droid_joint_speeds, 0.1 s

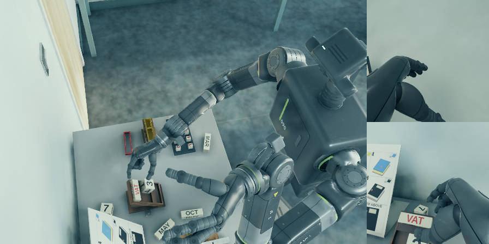R joints 22 31 -38 98 19 -25 59, 543 -83 143, 36 64 -68, 91 -8 41, 37, tips 15 11 124, 15 83 126, 6 43 74, -10 40 66, -21 39 59. L joints 79 22 -16 115 -7 -98 108, 507 282 752, 96 -24 11, -23 -97 -8, 96, tips 15 12 123, 21 -106 124, 4 -106 125, -13 -107 122, -28 -104 102. Torso joints 386. Base. Camera 562 520 1354, -16 -54 -82, -97 23 3

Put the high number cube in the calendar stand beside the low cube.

[0.56, -0.43, -0.04, -0.53, 0.11, -0.83, 0.08, 0.62, 0.000, 0.000, 0.000, 0.000, 0.000, 0.000, 0.000, 0.000, 0.000, 0.000, 0.000, 0.000, 0.000, 0.000, 0.000, 0.00, 0.00, 0.00, 0.00, 0.00, 0.00, 0.00, 0.00, 0.000, 0.000, 0.000, 0.000, 0.000, 0.000, 0.000, 0.000, 0.000, 0.000, 0.000, 0.000, 0.000, 0.000, 0.000, 0.000, 0.000, 0.000, 0.00]
